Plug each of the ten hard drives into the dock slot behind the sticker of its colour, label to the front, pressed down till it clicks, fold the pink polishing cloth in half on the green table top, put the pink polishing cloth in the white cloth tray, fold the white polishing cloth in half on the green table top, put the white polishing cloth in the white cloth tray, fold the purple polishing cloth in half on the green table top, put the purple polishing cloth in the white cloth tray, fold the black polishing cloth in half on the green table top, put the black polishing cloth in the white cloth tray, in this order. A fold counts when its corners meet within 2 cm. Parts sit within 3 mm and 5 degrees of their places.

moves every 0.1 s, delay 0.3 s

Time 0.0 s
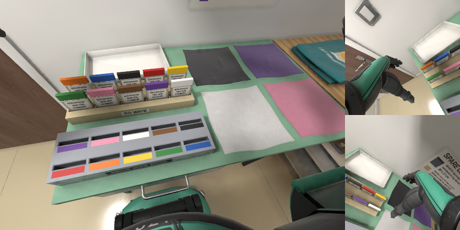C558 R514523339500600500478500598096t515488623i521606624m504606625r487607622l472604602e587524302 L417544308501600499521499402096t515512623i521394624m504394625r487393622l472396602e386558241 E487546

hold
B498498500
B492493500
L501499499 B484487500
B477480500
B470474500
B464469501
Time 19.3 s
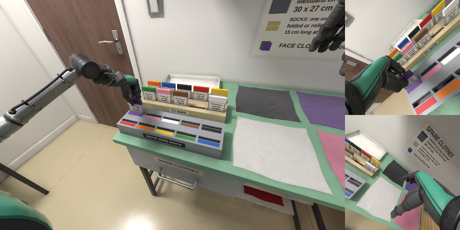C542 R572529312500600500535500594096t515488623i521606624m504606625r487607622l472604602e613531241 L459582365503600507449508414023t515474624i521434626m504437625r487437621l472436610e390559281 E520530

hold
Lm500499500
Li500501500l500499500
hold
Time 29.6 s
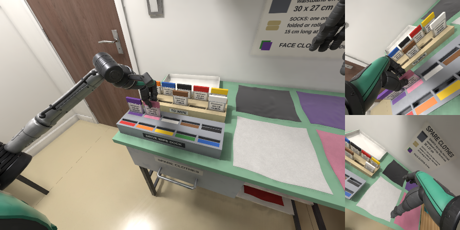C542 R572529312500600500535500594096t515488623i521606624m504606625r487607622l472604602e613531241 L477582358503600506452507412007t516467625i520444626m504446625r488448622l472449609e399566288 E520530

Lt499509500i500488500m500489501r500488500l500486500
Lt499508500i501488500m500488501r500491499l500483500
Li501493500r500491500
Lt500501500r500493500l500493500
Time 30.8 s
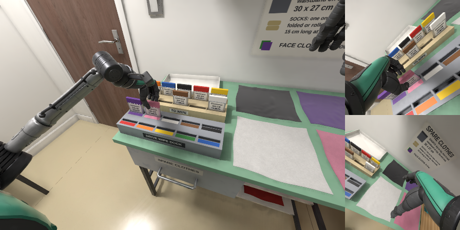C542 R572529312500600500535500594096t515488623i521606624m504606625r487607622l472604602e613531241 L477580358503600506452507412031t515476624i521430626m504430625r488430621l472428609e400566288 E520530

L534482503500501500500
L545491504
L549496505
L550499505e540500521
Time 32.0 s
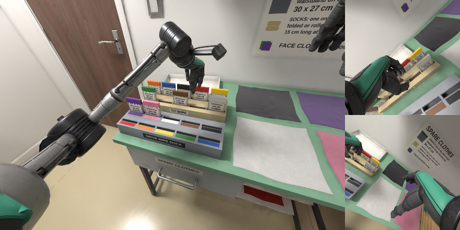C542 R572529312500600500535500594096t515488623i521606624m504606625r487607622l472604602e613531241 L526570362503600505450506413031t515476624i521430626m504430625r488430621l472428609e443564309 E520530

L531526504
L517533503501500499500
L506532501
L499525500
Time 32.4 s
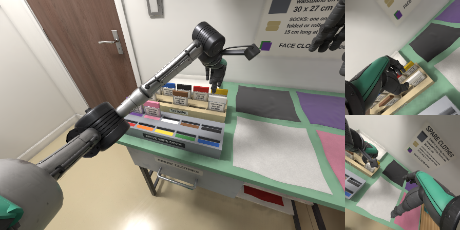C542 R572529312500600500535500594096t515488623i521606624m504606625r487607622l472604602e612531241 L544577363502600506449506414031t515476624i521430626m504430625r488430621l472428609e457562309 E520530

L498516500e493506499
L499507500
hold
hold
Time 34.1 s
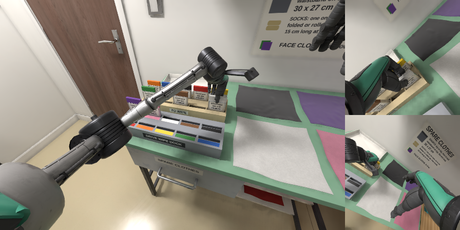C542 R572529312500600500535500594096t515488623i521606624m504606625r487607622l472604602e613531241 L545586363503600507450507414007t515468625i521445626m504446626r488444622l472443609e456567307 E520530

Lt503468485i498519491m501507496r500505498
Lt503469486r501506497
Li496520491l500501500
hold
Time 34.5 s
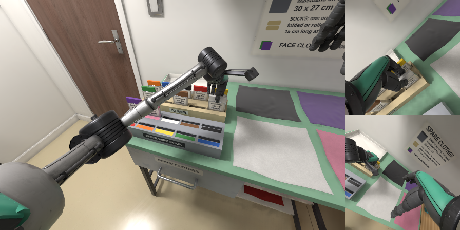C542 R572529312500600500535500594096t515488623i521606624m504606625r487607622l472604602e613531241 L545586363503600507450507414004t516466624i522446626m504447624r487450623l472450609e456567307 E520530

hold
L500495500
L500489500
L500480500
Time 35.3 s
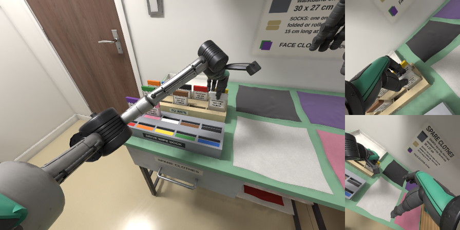C542 R572529312500600500535500594096t515488623i521606624m504606625r487607622l472604602e613531241 L545578363503600507450507414004t516466624i524447626m505448624r487450622l472451609e457564308 E520530

L472489477
L461499485m500505498r501507497
L455500496
L453500503e459504495
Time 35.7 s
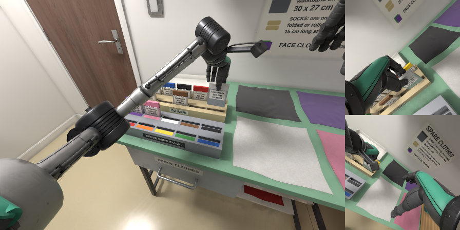C542 R572529312500600500535500594096t515488623i521606624m504606625r487607622l472604602e612531241 L538569357503600507450508414004t516466624i524447626m505448624r487450622l472451609e453562309 E520530

L453500504
L452500505i496521491r502508496
L452500503
L455500498
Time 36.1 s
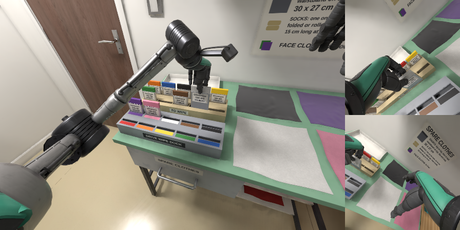C542 R572529312500600500535500594096t515488623i521606624m504606625r487607622l472604602e613531241 L518569357504600507450508414004t516466624i523447626m505448624r487451622l472451609e437565307 E520530

L460500491i500522490m500504498r501504498
L471501483
L483502478
L493506483
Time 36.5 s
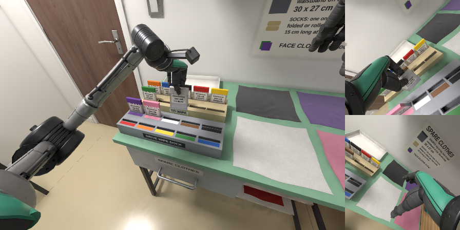C542 R572529312500600500535500594096t515488623i521606624m504606625r487607622l472604602e613531241 L500569356503600507450508414003t517465624i519445627m504448624r488454621l472451609e421567302 E520530

L497508491
L499506497
hold
Lt500470486
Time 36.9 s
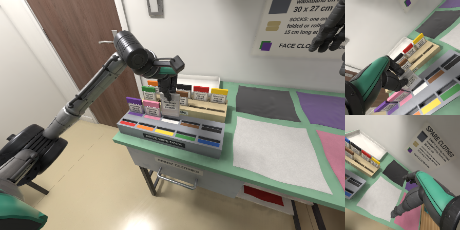C542 R572529312500600500535500594096t515488623i521606624m504606625r487607622l472604602e613531241 L497572350503600507450508414003t517465624i520445627m504448624r488453621l472451609e414568298 E520530

hold
L501499500500501500500
L500500500500502499500
L499501500499503498500
L499502500499506498500
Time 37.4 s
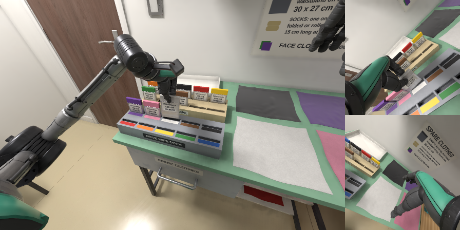C542 R572529312500600500535500594096t515488623i521606624m504606625r487607622l472604602e613531241 L497572350503600507449508414003t516465624i520445627m504448624r488453621l472451609e414568298 E520530

L499502500499508497500
L499501500500508497500
L499501500500505498500t499470487m500503499
L499500500500503499500
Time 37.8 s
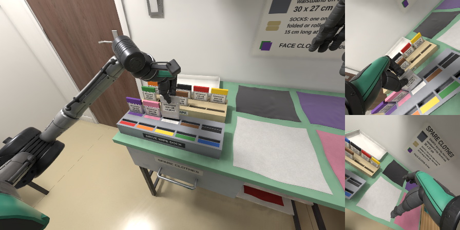C542 R572529312500600500535500594096t515488623i521606624m504606625r487607622l472604602e613531241 L497573350506600506444508417003t516465624i520445627m504448624r488453621l472451609e412569297 E520530

hold
L500499500
hold
hold
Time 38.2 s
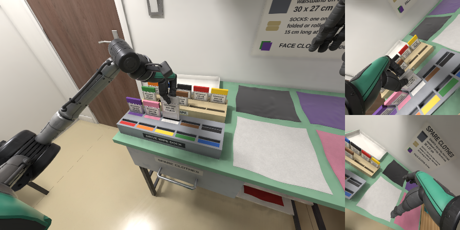C542 R572529312500600500535500594096t515488623i521606624m504606625r487607622l472604602e613531241 L496574350509599505439509421003t516465624i520445627m504448625r488453621l472451609e411569295 E520530

L500500500500499500500
L500500499500498500500
hold
L500501499501499500500
L500503499
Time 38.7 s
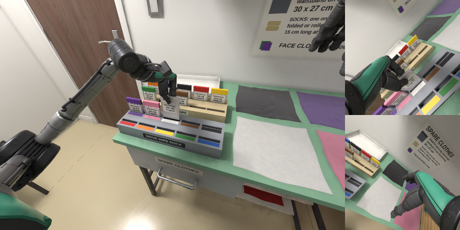C542 R572529312500600500535500594096t515488623i521606624m504606625r487607622l472604602e613531241 L496574350509599505440509420003t516465624i520445627m504448625r488453621l472451609e411569296 E520530

L500505499500499500500
L500506500
L500506500
L500504500t498470486i499523489
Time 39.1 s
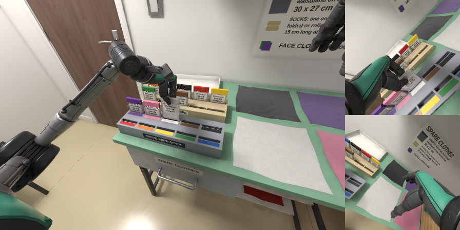C542 R572529312500600500535500594096t515488623i521606624m504606625r487607622l472604602e613531241 L496575350509599506441510420003t516465624i520445627m504448625r488453621l472451609e410569295 E520530

hold
hold
hold
L500501499
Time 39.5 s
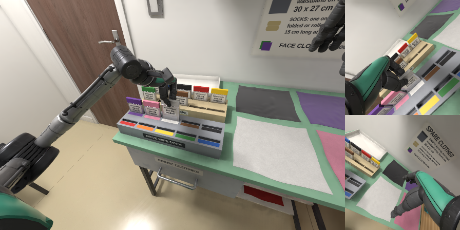C542 R572529312500600500535500594096t515488623i521606624m504606625r487607622l472604602e613531241 L496577350509599506441510419004t516465624i522446627m504448625r488452621l472451609e410570294 E520530

L500503499
L500506499
L500508500
L500509500
L500509500
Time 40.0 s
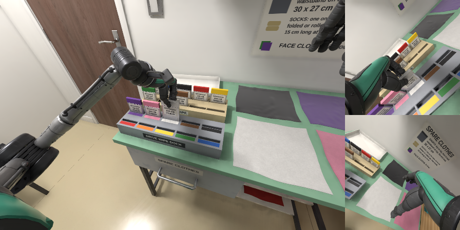C542 R572529312500600500535500594096t515488623i521606624m504606625r487607622l472604602e613531241 L496579350509599506442510419004t516465624i522445627m504448625r488452621l472451609e410570294 E520530

L500509499
L500508500
L501506500500501500500
L500506499
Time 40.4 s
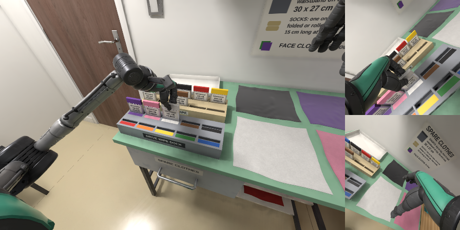C542 R572529312500600500535500594096t515488623i521606624m504606625r487607622l472604602e613531241 L496582350509599506442510419004t516465624i522445627m504448625r488452621l472451609e409572293 E520530

hold
L501505499
hold
hold
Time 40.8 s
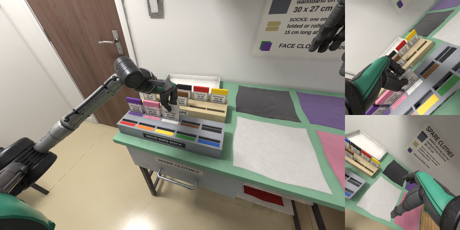C542 R572529312500600500535500594096t515488623i521606624m504606625r487607622l472604602e613531241 L496583351509599506441510420003t516465624i522445627m504448625r488452621l472451609e409572292 E520530

L501503499
L501501499
L501498499
L501497499
L501496499
hold
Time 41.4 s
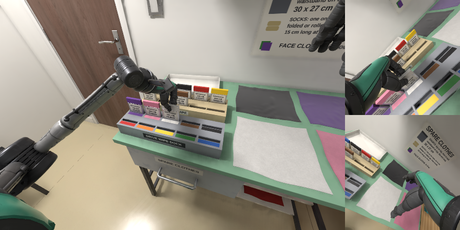C542 R572529312500600500535500594096t515488623i521606624m504606625r487607622l472604602e613531241 L496582350508599505441509420004t516465624i522445627m504448625r488452621l472451609e409572292 E520530

hold
L501498498
L501499499t498477491i498518492m500502499r501503498
Lt499492498i499506498m500501500r500501499
L501499498t499500500i498500500m500499500r500499500l500499500
Lt499501500i496499500m500498500r500498500l500498500
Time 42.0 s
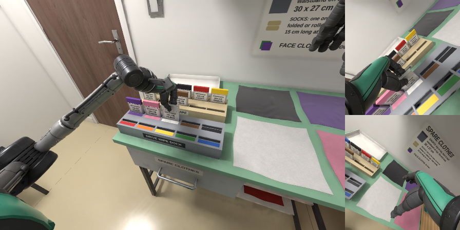C542 R572529312500600500535500594096t515488623i521606624m504606625r487607622l472604602e613531241 L496582350509599506441510420004t516465624i524445627m504448625r488452621l472451609e409572292 E520530

Li499499500m500498500r500498500l500497500
Lt500502500i500498500m500497500r500498500l500497500
Lt500505499i500491500m500493500r500493500l500493500
Lt499509499i500492497m500488500r500487500l500485500
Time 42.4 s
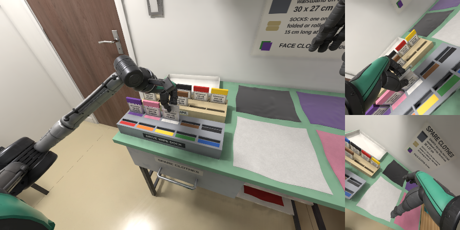C542 R572529312500600500535500594096t515488623i521606624m504606625r487607622l472604602e613531241 L496582350509599506441510420008t516468625i522443627m504446625r488450621l472449609e409572293 E520530

Lt499509500i499486499m500488500r500483501l500483500
Lt499504500i499493499m500491500r500488500l500490500
Lr500492500l500493500
hold
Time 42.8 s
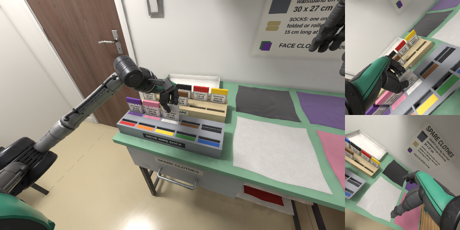C542 R572529312500600500535500594096t515488623i521606624m504606625r487607622l472604602e613531241 L496582350509599505441510420027t515476624i522433625m504434625r488437621l472434609e409572293 E520530

Li500501500
hold
hold
L500496500
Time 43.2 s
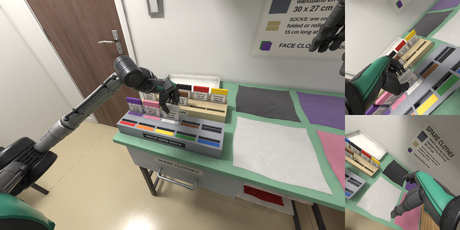C542 R572529312500600500535500594096t515488623i521606624m504606625r487607622l472604602e613531241 L496582350509599505441510420031t515476624i521430625m504430625r487429621l472427609e409572293 E520530

L500490500500499500500
L500482500
L501476502500498501500
L506476513500498501500
L511479525500498501500
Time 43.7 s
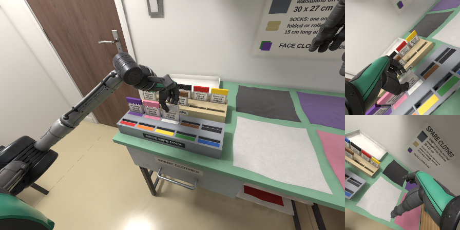C542 R572529312500600500535500594096t515488623i521606624m504606625r487607622l472604602e613531241 L496577350509599506442510419031t515476624i521430625m504430625r487429621l472427609e410571294 E520530

L514487535500498501500
L515495541501497501500
L516501543501497501500
L516505542501497502500
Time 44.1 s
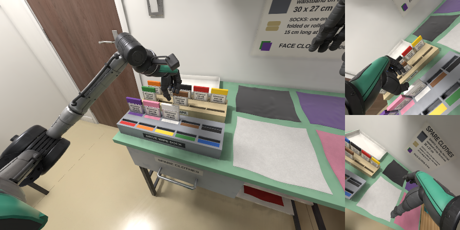C542 R572529312500600500535500594096t515488623i521606624m504606625r487607622l472604602e613531241 L501570361507600505444508418031t515476624i521430625m504430625r487429621l472427609e419568301 E520530

L513516533501497501500
L508528522501497501500e509504501
L503533511
L501529504502498501500
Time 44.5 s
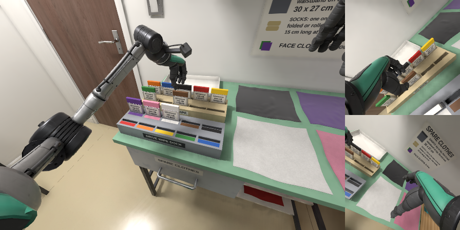C542 R572529312500600500535500594096t515488623i521606624m504606625r487607622l472604602e613531241 L507573375505600505447507416031t515476624i521430625m504430625r487429621l472427609e431565306 E520530

L500521500
L500513499
L500506499
L500502500
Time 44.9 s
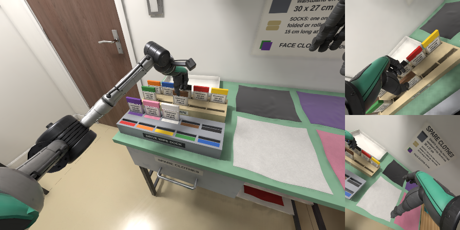C542 R572529312500600500535500594096t515488623i521606624m504606625r487607622l472604602e613531241 L508585378503600507449507414031t515476624i521430625m504430625r487429621l472427609e432568305 E520530

hold
Lt500498500i500503500m500502500r500503500l500503500
Lt500496500i500505500m500504500r500505500l500505500
Li500505500m500504500r500505500l500505500
Lt500496500i500505500m500504500r500505500l500505500
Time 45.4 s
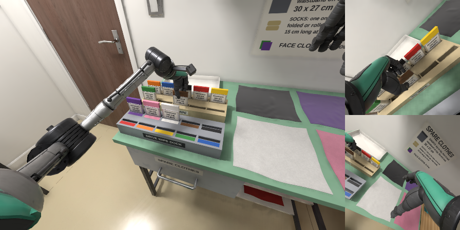C542 R572529312500600500535500594096t515488623i521606624m504606625r487607622l472604602e613531241 L508586378503600507449508414031t515476624i521430625m504430625r487429621l472428609e431569304 E520530

Lt500497500i500505500m500504500r500505500l500506500
Lt500497500i500505500m500504500r500505500l500506500
Lt500497500i500505500m500504500r500505500l500506500
Lt500497500i500505500m500504500r500505500l500506500
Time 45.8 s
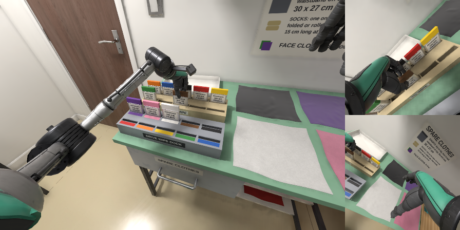C542 R572529312500600500535500594096t515488623i521606624m504606625r487607622l472604602e613531241 L508586378503600507449508414021t515472624i521437625m504435625r487436622l472434610e431569304 E520530

Lt500496500i500506500m500504500r500505500l500506500
Lt500496500i500506500m500504500r500505500l500506500
Lt500501500i500502499m500504500r500505500
Li500500499m500504500r500504500
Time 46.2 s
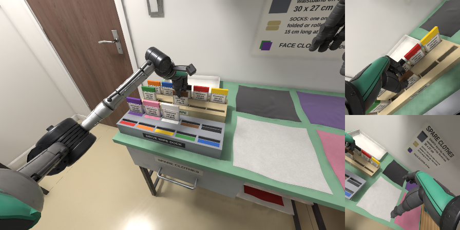C542 R572529312500600500535500594096t515488623i521606624m504606625r487607622l472604602e613531241 L508586378503600507449508414012t515468624i521443626m504440625r487442622l472442610e431569304 E520530

Lm500505500r500503500
Lm500505500
Lt500493499i499504499m500500499
Lt502481494i499510497m500502498r500501500l500501500
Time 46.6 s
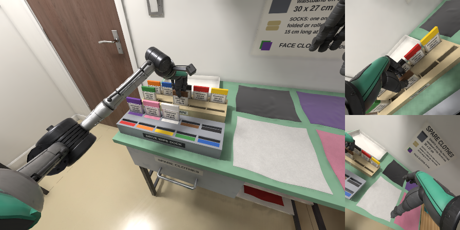C542 R572529312500600500535500594096t515488623i521606624m504606625r487607622l472604602e613531241 L508586378503600507449508414009t515469624i521445625m504445625r487448622l472447610e431569304 E520530

Lt503471489i499515494m501505497
Lt503471487i499516492m501507496r501505498
Lt503471488i498518492m501509496r501506497l500502500
Lm500509496
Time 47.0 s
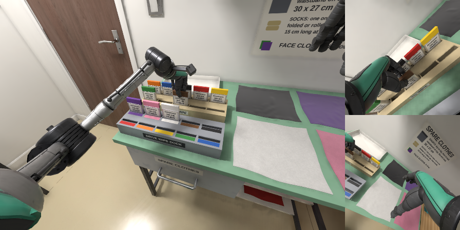C542 R572529312500600500535500594096t515488623i521606624m504606625r487607622l472604602e613531241 L508586378503600507449508414005t515466624i521445626m504447625r487449622l472448610e431569304 E520530

hold
Lt502471487
hold
hold
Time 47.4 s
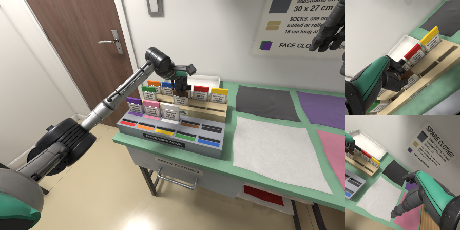C542 R572529312500600500535500594096t515488623i521606624m504606625r487607622l472604602e613531241 L508586378503600507449508414003t516465624i522445626m504448625r487450622l472449610e431569304 E520530

L500496499
L500491499
L500483500
L500477500
L500469498
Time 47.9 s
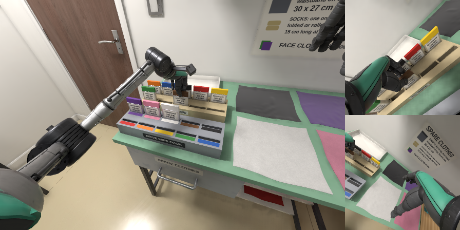C542 R572529312500600500535500594096t515488623i521606624m504606625r487607622l472604602e613531241 L508585378503600507449508414003t516465624i522445626m504448625r487450621l472450610e431569305 E520530

L499465494
L496471483
L495482470
L503493463
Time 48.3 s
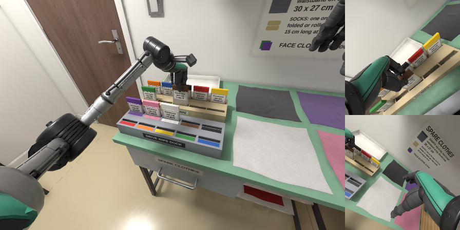C542 R572529312500600500535500594096t515488623i521606624m504606625r487607622l472604602e613531241 L507574377503600507449508414003t516465624i522445626m504448625r487450621l472450610e433564307 E520530

L515497463
L525500465499500500500t501471487i498519491m501507496
L527500466e511502502
L520500465e506502501
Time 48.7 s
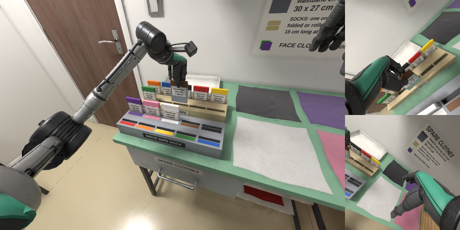C542 R572529312500600500535500594096t515488623i521606624m504606625r487607622l472604602e613531241 L508569366503600508449508414003t516465624i522445626m504448625r487450621l472450610e430566306 E520530

L511500464
L501503469i500520491m500507497r501502499
L496504476
L495506486
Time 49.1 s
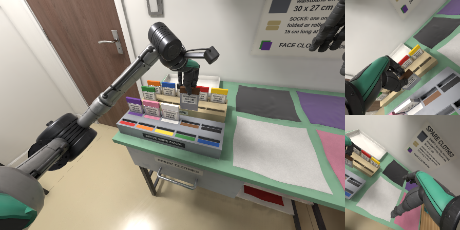C542 R572529312500600500535500594096t515488623i521606624m504606625r487607622l472604602e612531241 L517569350503600507449508414003t516465624i519445626m505448624r488452621l472450610e432567306 E520530

L498507494
L499505499
hold
hold
